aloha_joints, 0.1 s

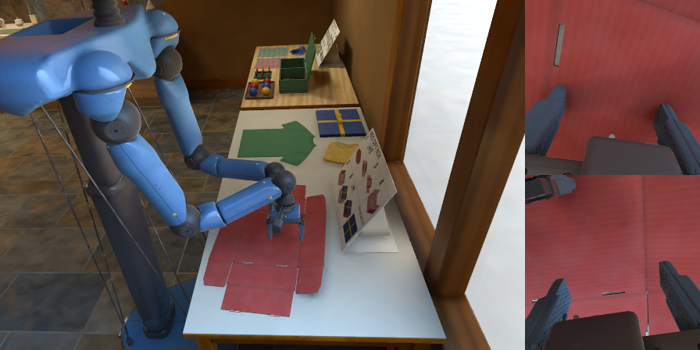R joints -21 10 95 0 -106 -66, 467 -64 81, 0 0 -100, 100 -5 0, 94. L joints -20 3 93 0 -96 20, 432 88 15, 0 0 -100, 0 -100 0, 94. Torso joints 718. Base. Camera 493 -1000 974, -8 82 -56, 100 5 -6
[-0.346, 0.052, 1.620, 0.000, -1.672, 0.343, 1.00, -0.373, 0.183, 1.666, 0.002, -1.854, -1.146, 1.00, 0.718, 0.000, 0.000, 0.000]

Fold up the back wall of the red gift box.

[-0.343, 0.052, 1.597, 0.001, -1.651, 0.343, 1.00, -0.363, 0.222, 1.631, 0.002, -1.859, -1.157, 1.00, 0.718, 0.000, 0.000, 0.000]
